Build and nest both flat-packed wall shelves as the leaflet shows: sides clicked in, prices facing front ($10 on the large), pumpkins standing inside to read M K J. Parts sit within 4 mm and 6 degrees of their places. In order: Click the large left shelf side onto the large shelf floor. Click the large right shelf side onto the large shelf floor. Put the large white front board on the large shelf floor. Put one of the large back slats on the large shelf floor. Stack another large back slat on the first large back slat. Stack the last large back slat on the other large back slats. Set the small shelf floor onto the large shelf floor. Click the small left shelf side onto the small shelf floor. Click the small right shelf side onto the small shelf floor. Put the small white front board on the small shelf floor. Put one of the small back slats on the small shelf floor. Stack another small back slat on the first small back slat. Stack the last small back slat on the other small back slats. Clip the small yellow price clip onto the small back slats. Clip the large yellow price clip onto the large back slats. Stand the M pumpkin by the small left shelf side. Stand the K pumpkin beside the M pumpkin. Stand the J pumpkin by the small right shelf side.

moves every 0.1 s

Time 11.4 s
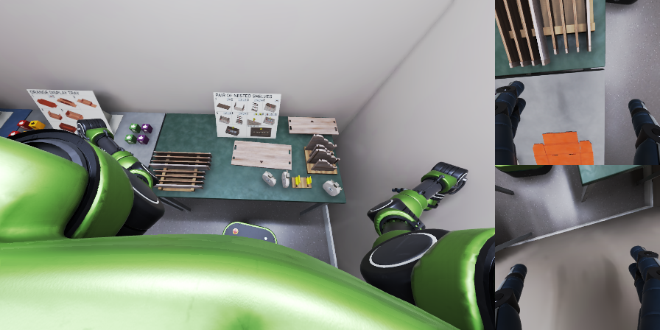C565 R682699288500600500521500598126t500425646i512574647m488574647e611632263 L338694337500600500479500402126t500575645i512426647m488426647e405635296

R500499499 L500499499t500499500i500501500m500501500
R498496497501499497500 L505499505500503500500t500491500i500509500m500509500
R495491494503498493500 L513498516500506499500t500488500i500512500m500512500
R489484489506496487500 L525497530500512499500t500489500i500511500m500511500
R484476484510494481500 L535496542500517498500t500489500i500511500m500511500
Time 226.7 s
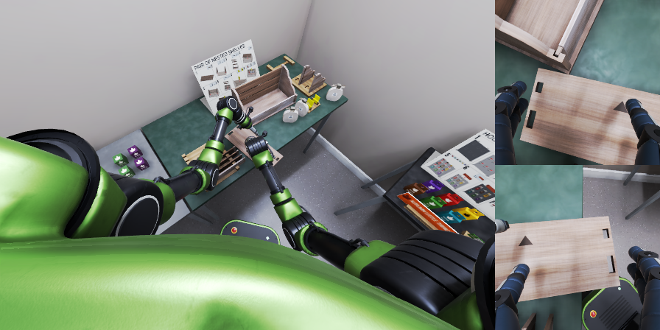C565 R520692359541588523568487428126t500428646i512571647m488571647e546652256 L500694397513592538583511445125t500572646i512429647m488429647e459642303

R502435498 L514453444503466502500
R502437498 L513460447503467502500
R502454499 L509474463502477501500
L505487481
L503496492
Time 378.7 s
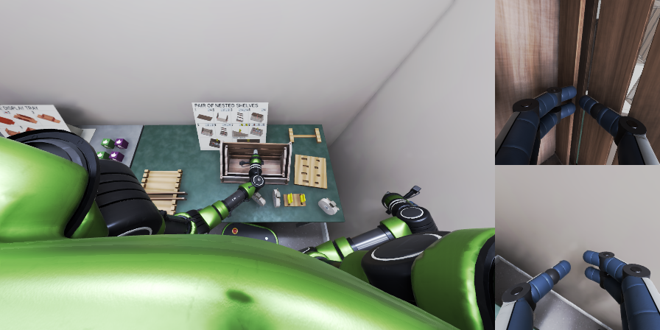C565 R658669285577561518549461422016t500483645i512516646m488516646e548655230 L511717364502573569502431573003t500511645i512490647m488491646e450655259

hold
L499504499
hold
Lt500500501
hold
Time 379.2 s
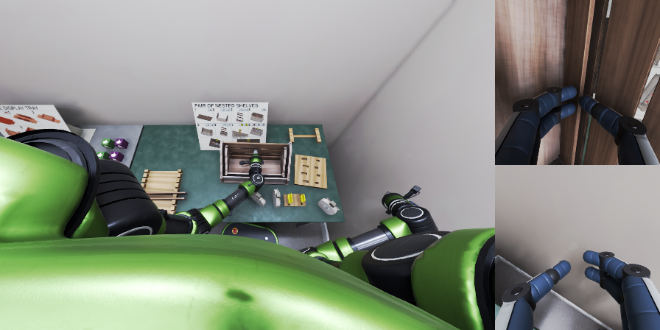C565 R658669285577561518549461422016t500483645i512516646m488516646e548655230 L511720364502576565502434576004t500511645i512490647m488491646e451655260

hold
Lt500499500
L499499497t500505500i500495500m500494501
L499497494t500506500
L499492489t500506499m500495500
L499484485t500502500
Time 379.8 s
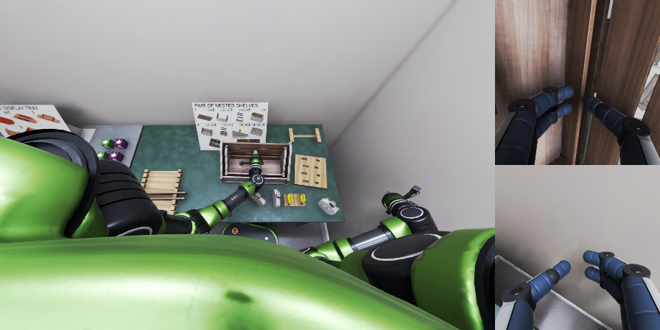C565 R658669285577561518549461422016t500483645i512516646m488516646e548655230 L511719362502576565502435576014t500517646i512486647m488486647e450655259

L499478483
L499477482t500499500
L499481486
L499488491
hold
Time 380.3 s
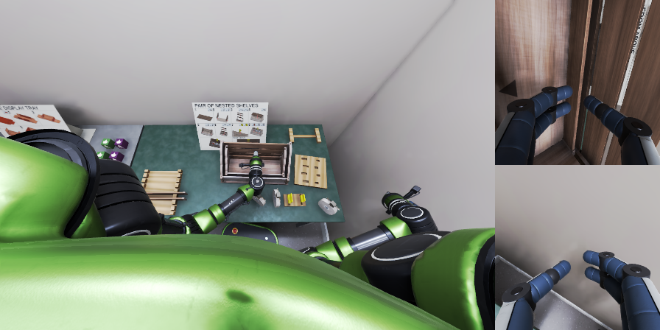C565 R658669285577561518549461422016t500483645i512516646m488516646e548655230 L511712356502576565502435576014t500516646i512485647m488485646e445655255

hold
hold
hold
L490497495501495495500
L479495491502490489500
L462491484503481480500
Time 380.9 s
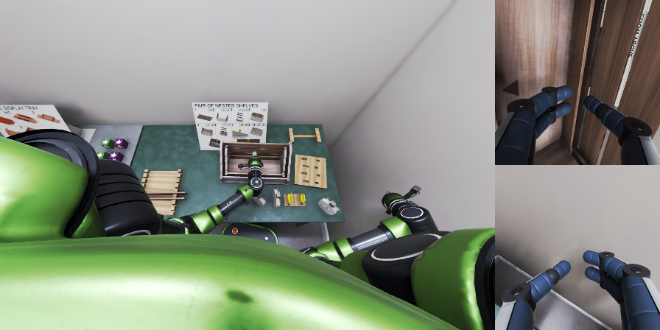C565 R658669285577561518549461422016t500483645i512516646m488516646e547655230 L509711355503575566496434575014t500516646i512485647m488485646e443655253

L449488480504474473500
L439484477507468467500
L434480478509465464500
L433478480511463463500
L434477482513462464500
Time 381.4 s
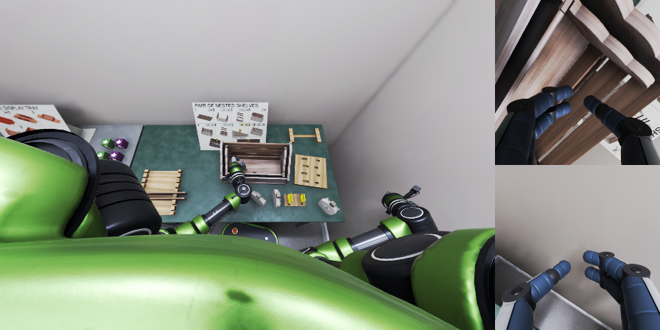C565 R658669285577561518549461422016t500483645i512516646m488516646e548655230 L486704347506567574440443556014t500516645i512485647m488485646e431653242

L437478485515462465500
L439480488516461466500
L442483490516461467500
L443485491517461469500
L446489491517461471500
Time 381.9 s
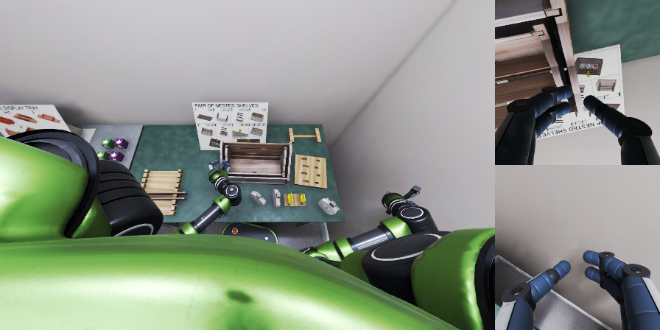C565 R658669285577561518549461422016t500483645i512516646m488516646e548655230 L462696343491550586403476504014t500516645i512485647m488485646e426650234

L448491492517460472500
L451494492517460474500
L453497492517460475500
L455499491517460476500
L457501490517460477500
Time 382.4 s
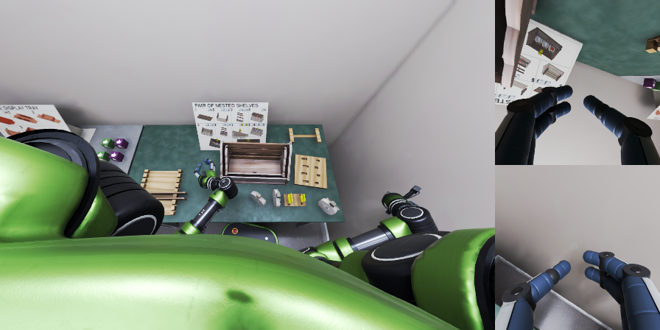C565 R658669285577561518549461422016t500483645i512516646m488516646e548655230 L441694340460538584414517452014t500516645i512485647m488485646e432650232

L459503490517460478500
L461504490516460479500
L463506490516460480500
L465506489516460480500
L467507489516460481500
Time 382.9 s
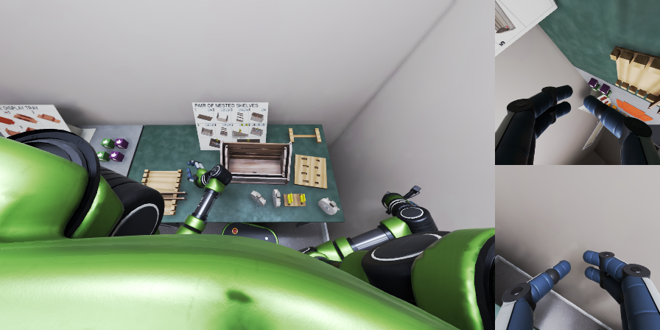C565 R658669285577561518549461422016t500483645i512516646m488516646e548655230 L425695335430537561461552424014t500516645i512485647m488485646e440652235

L469507489517460481500
L470508488517459482500
L471508488517459482500
L472508488517459482500
L473507488518460482500
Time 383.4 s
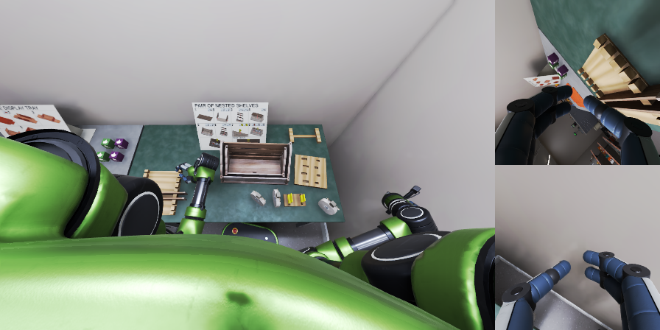C565 R658669285577561518549461422016t500483645i512516646m488516646e548655230 L412699330416547526519572434014t500516645i512485647m488485646e447654241

L474507488519460483500
L474507487519460483500
L475507487519459483500
L475507486520459483500
L475507486520459484500
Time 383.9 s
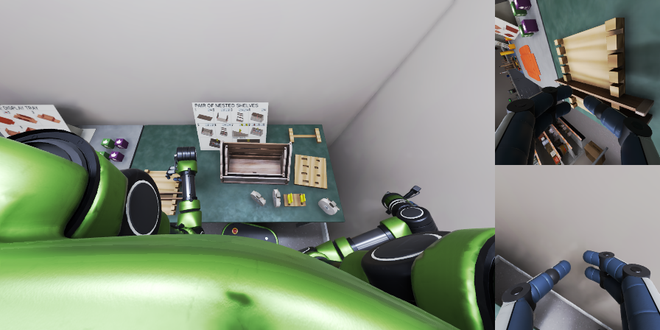C565 R658669285577561518549461422016t500483645i512516646m488516646e548655230 L402702325424564494564574478014t500516645i512485647m488485646e451655247

L475507484520458485500
L475507484520458486500
L475508483521458486500
L474509483521458486500
L473510482520458486500
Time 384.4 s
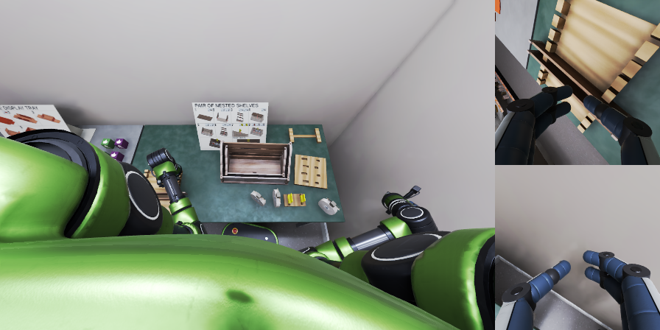C565 R658669285577561518549461422016t500483645i512516646m488516646e548655230 L393706318448582477572557539014t500516645i512485647m488485646e453655250

L472510481519457486500
L471510480519457486500
L470510479519457487500
L470510478519457487500
L470509477518458488500
